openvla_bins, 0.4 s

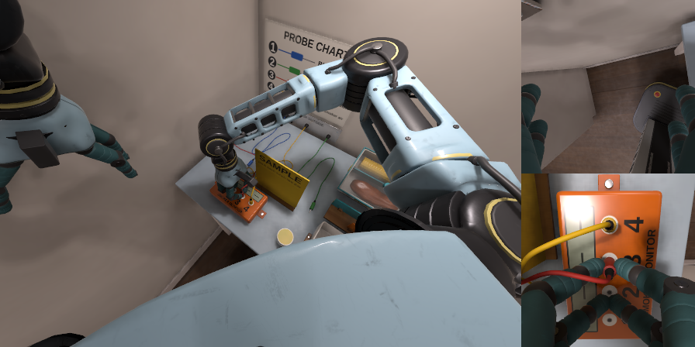R -71 49 537, 10 57 82, -60 69 -40, 6, tips 19 -10 130, 19 13 131, -19 7 130, -19 -6 130. L -273 3 251, -42 53 74, 71 -31 63, 112, tips 19 66 131, 19 -66 131, -19 -66 131, -19 66 131. Base. Head -20 60. Camera 554, 0 -50 -86

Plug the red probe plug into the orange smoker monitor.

128 128 128 128 128 128 48 127 122 129 128 135 129 128 134 130 128 121 130 128 128 128 128 128 128 255 128 128 128 128 128 128 128 128 128 128 128 128 128 128 128 128 128
